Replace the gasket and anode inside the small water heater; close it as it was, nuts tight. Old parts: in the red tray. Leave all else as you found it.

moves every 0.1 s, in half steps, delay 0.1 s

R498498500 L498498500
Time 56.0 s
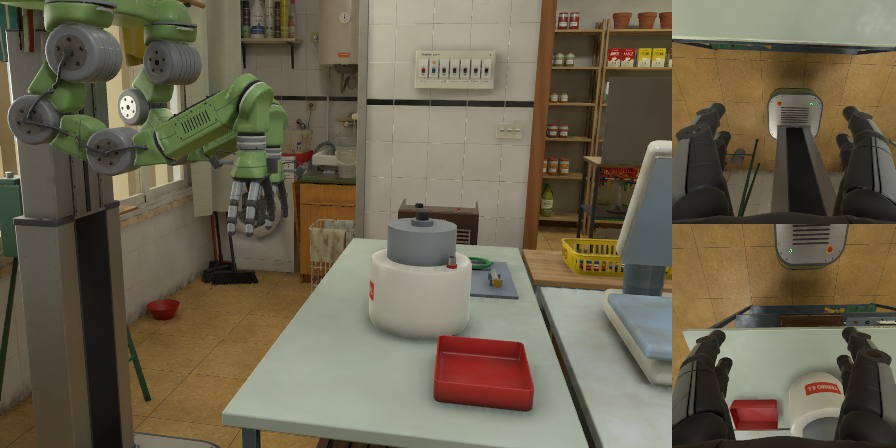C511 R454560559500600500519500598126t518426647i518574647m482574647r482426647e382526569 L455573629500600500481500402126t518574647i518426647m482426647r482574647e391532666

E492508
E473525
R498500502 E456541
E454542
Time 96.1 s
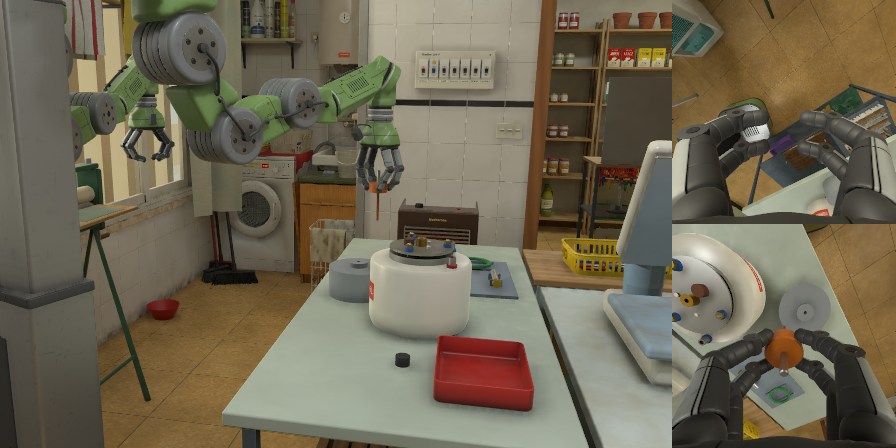C511 R520550613500600499427501568021t519482645i518519645m482518646r482482646e472501554 L366544676500600500576500564030t518523631i518477631m482477631r482523631e355508604

R467574533503490499500
R479566518503494499500
R488554509
R496546501
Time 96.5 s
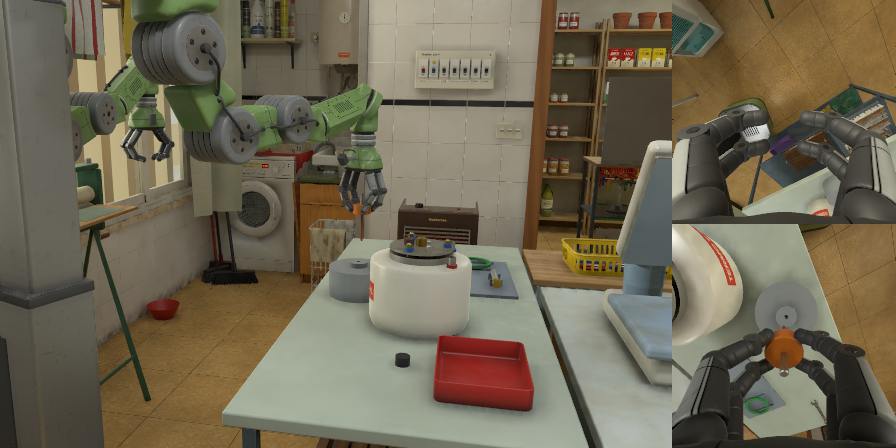C511 R513566622500600499422501562021t520482645i518519645m482518646r482482646e469510558 L366544676500600500576500564030t518523631i518477631m482477631r482523631e355508604

R499532496
R499514496t499526487i500461478m500460476r500540476
Rt499520492i500469485m500467483r500532484
Rt499519492i500470485m500468484r500531484
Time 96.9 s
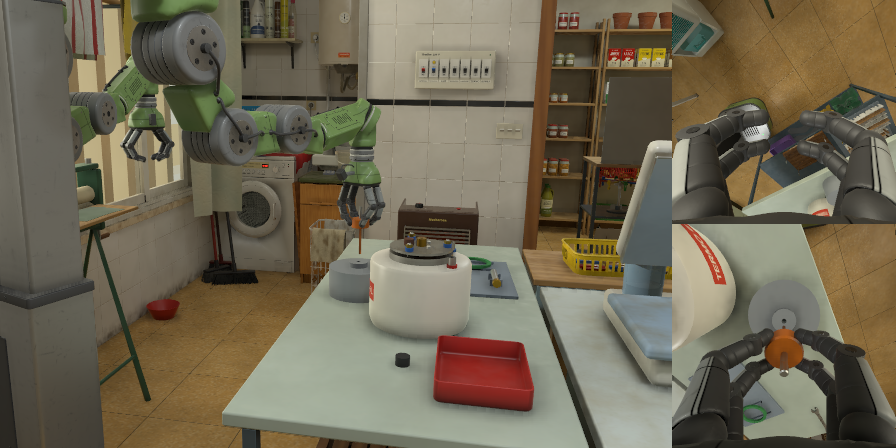C511 R512572622500600500422501562021t520482645i518519645m482518646r482482646e469513558 L366544676500600500576500564030t518523631i518477631m482477631r482523631e355508604

hold
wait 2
R499498496
Re504510506
R499498496
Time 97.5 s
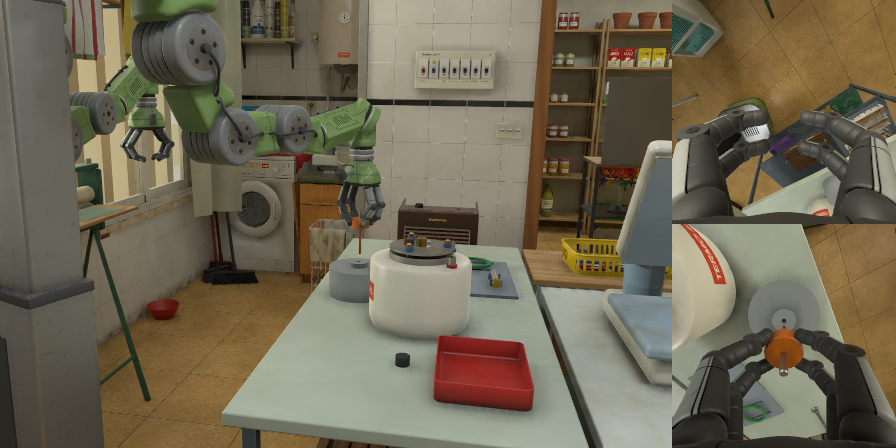C511 R512572622501600500422501562021t520481645i518519645m482518646r482482646e469513558 L366544676500600500576500564030t518523631i518477631m482477631r482523631e355508604

hold
hold
R496508492
R493516489
R494520492
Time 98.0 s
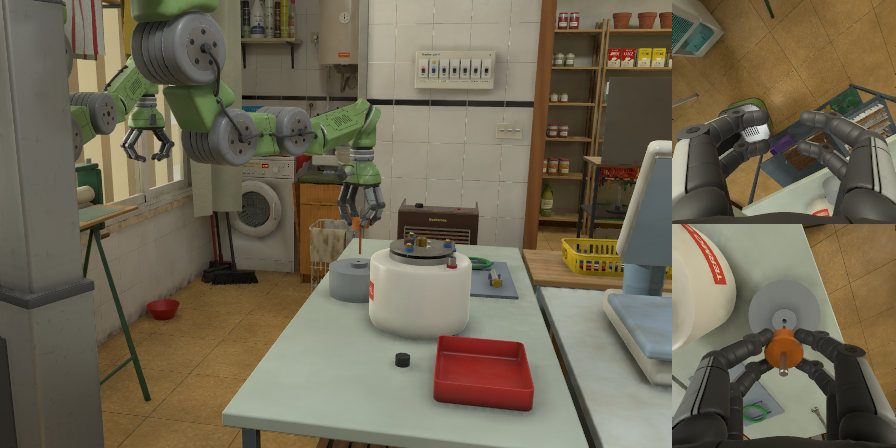C511 R512574621500600500422501562021t520481645i518519645m482518646r482482646e468515557 L366544676500600500576500564030t518523631i518477631m482477631r482523631e355508604

R499516496
R499518497
R499518497
R499524497
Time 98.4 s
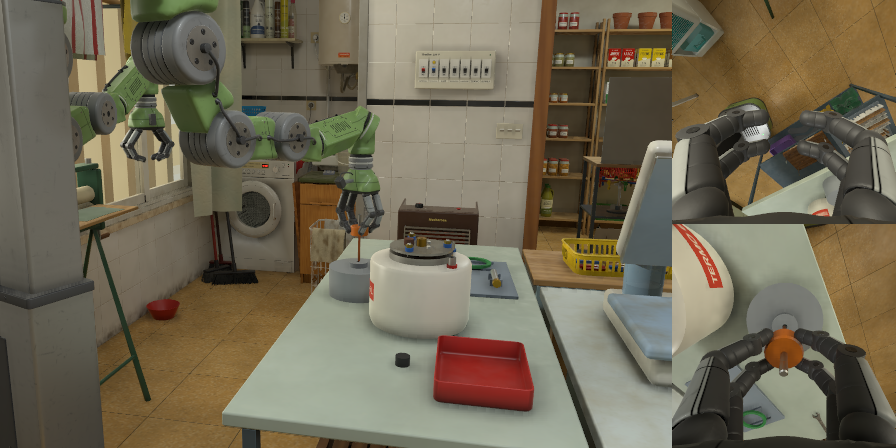C511 R512578621500600500422501562021t520481645i518519645m482518646r482482646e468517557 L366544676500600500576500564030t518523631i518477631m482477631r482523631e355508604

R499532497
R499538496
R499542496
R499542497
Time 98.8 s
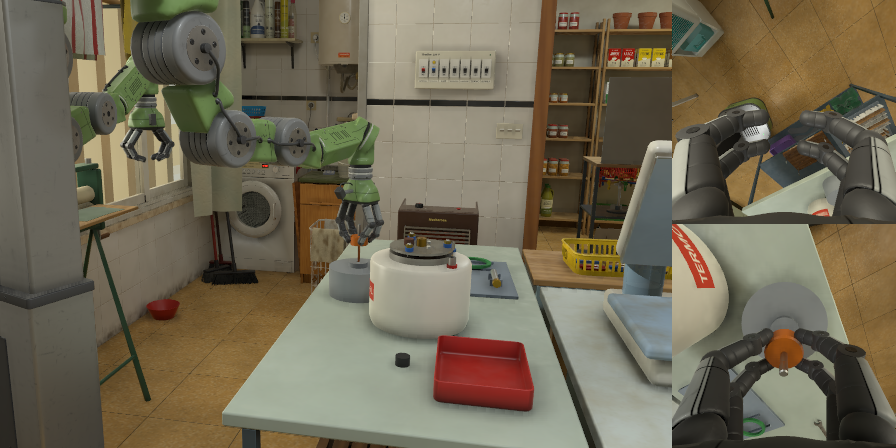C511 R512585621500600500422500562021t520481645i518519645m482518646r482482646e468520557 L366544676500600500576500564030t518523631i518477631m482477631r482523631e355508604

R499538497t499521491i501468484m501466482r501534482
R499530497t498524488i501464480m501462478r501538478
R499520497t498523489i501465481m501463479r501536479
R499510497t499519492i501470486m501468484r501532484
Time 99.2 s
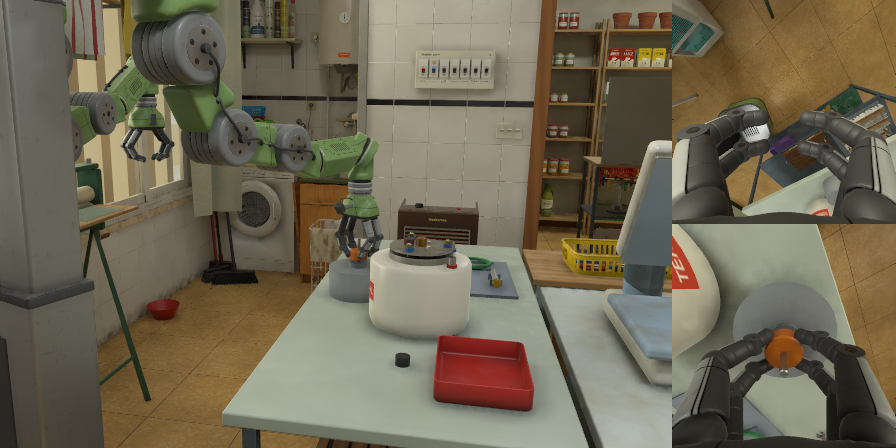C511 R512593621500600500422501562021t519482645i518519645m482518646r482482646e468522557 L366544676500600500576500564030t518523631i518477631m482477631r482523631e355508604

Ri501470486m501468484r501532484
Ri501470486m501468484r501532484
hold
Rt499515494i501477490m501475489r501525489
Rt500505498i500492497m500491497r500509497
Rt500499500i500501500m500501500r500499500
Rt500499500i500501500m500501500
Rt500498500i500501500m500501500r500499500
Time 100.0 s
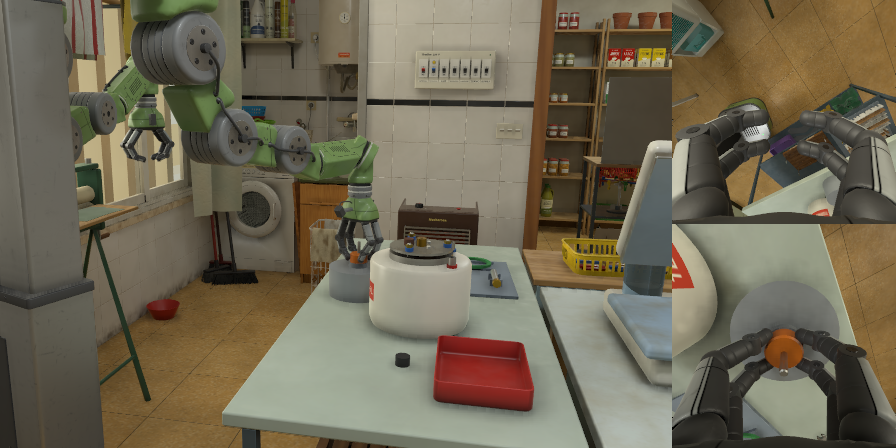C511 R512594621501600500422501562025t520480645i518521646m482520646r482480646e468522557 L366544676500600500576500564030t518523631i518477631m482477631r482523631e355508604

Rt500498500i500502500m500501500r500499500
Rt499494500i500505500m500507500r500493500
Rt499486500i500513500m500515500r500486500
Rt499486501i500513501m500515500r500485500
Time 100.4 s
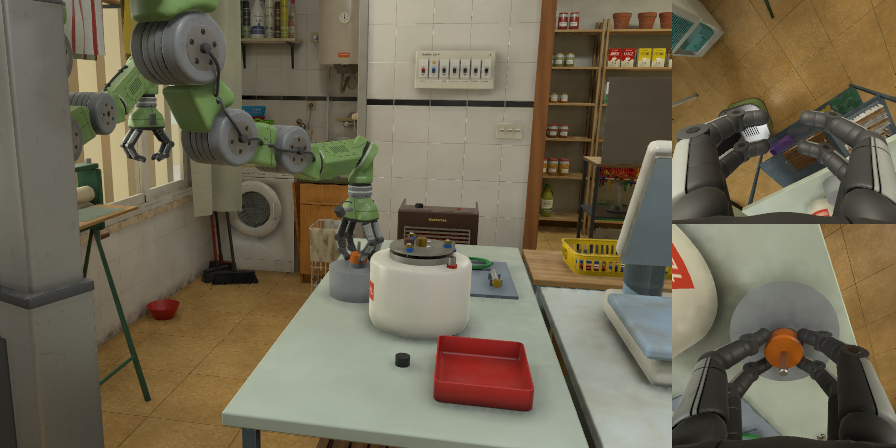C511 R512594621501600500422501562033t519475646i518524646m482524646r482476646e468523557 L366544676500600500576500564030t518523631i518477631m482477631r482523631e355508604

Rt500493501i500508501m500508500r500491500
Rr500497500
Rt500501500
hold
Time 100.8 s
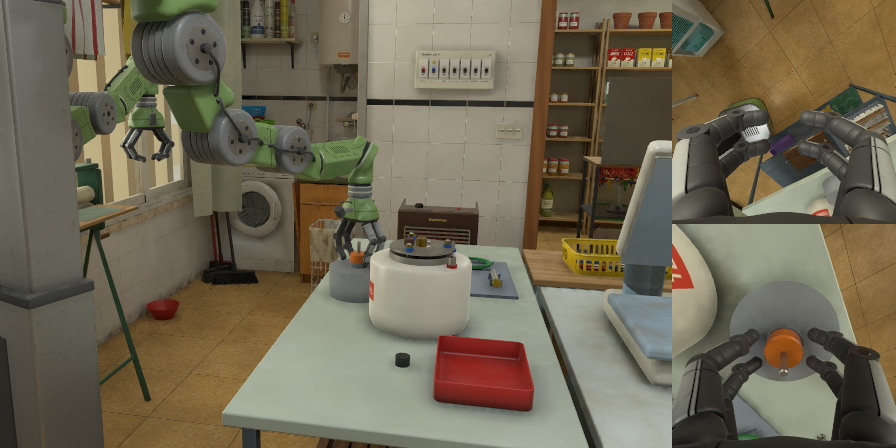C511 R512594621501600500422501562053t519466646i518535647m482535646r482465646e468523557 L366544676500600500576500564030t518523631i518477631m482477631r482523631e355508604

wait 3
R499494497
R499476497
R499456496e502492501
R502442494e502486501
R505436491500502500500e504480499
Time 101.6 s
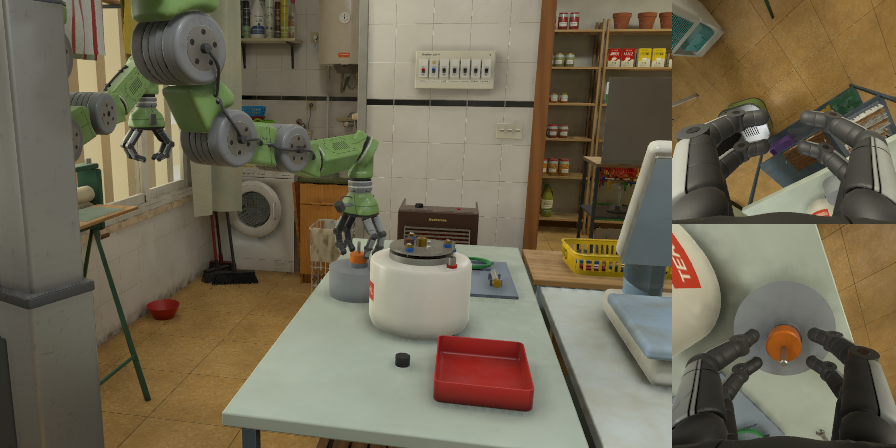C511 R512588621501600500422501562053t519466646i518535647m482535646r482465646e468521556 L366544676500600500576500564030t518523631i518477631m482477631r482523631e355508604

R510432482499508502500
R517428470499514502500
R527420452500524500500
R539422433500532500500
